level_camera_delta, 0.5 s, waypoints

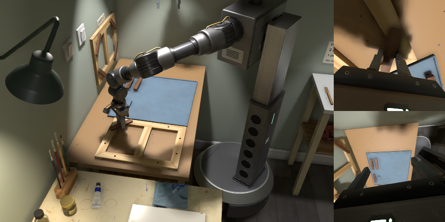R 14 711 1897, 0 100 0, 100 0 -2, 110. L -236 1133 1328, 0 100 0, -56 0 83, 36. Base. Camera 1163, 0 62 79, 100 -1 0

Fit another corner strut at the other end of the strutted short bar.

R500500500 L500480505500498500500 B500500500
